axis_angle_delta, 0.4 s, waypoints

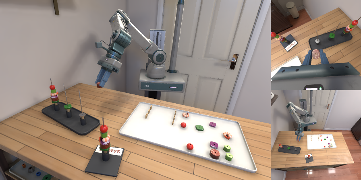R 618 -288 196, 42 -39 -82, -69 -73 0, 27. Camera 1259 -88 471, -90 -5 -42, -7 100 3

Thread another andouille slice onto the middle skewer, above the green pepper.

position: -0.4 -10.3 1.8; rotation: -0.01 0.00 -1.00 13.8; gripper: 2.5
